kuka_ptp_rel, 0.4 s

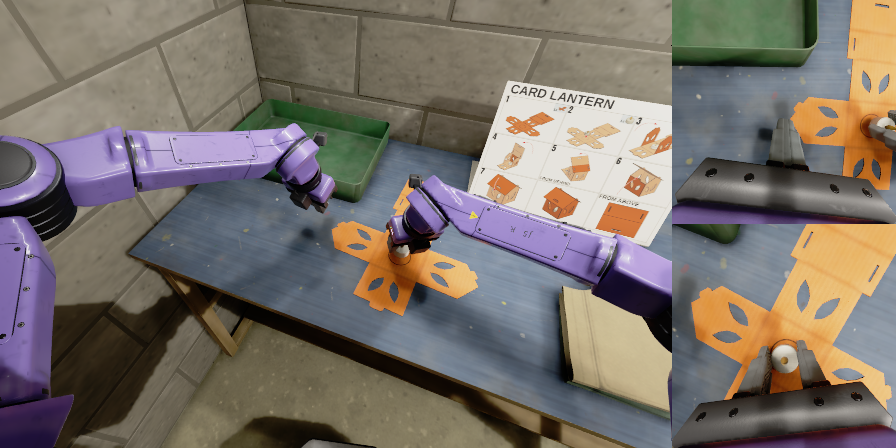R joints 83 36 89 99 44 85 23, 565 -88 40, 33 10 -94, 31 -95 0, 36. L joints 111 30 61 89 80 62 15, 615 99 90, 34 -16 -93, -43 -91 0, 0. Torso joints 660. Base. Camera 128 9 593, 65 8 -75, 12 -99 0

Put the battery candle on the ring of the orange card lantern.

R: PTP_REL {A1 -1.53, A2 0.15, A3 -0.65, A4 -0.08, A5 -0.95, A6 -1.67, A7 0.96}
R: GRIP(32.2)
L: GRIP(0.3)
